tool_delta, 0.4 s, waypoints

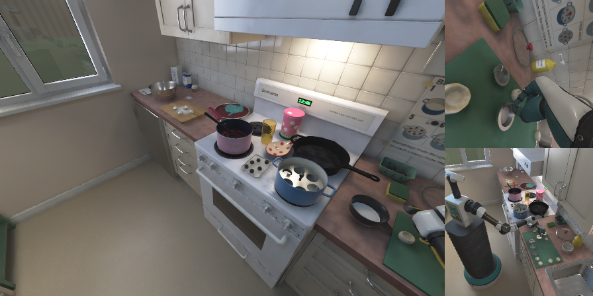R 753 596 231, 29 87 -41, 82 0 58, 0, tips 16 40 124, 16 54 125, 7 44 67, -10 40 59, -21 40 53. Base. Head 2 38. Camera 1564, 0 62 79, 100 0 0

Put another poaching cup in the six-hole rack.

R466493412498500497500t501506498i501495498m500500498r499503498l500501499 B500500500
